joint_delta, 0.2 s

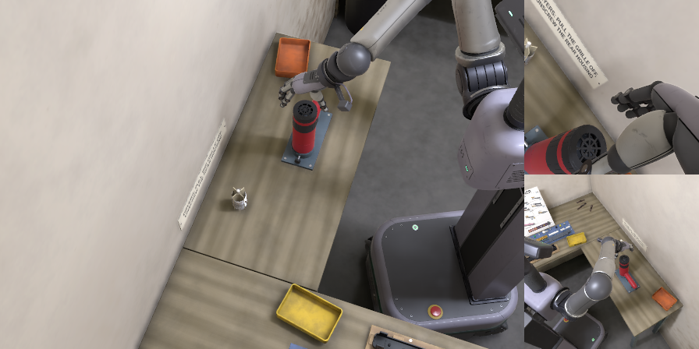R joints 169 28 18 121 -76 -44 76, 473 -166 233, 0 0 -100, 95 -30 0, 81, tips 13 -10 103, 18 89 104, 3 90 105, -11 90 102. Torso joints 713. Camera 627 664 1480, -3 -47 -88, -99 11 -3

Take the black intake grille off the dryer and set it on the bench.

R505512494511486499504500t500504501i500496501m500496500r500496500
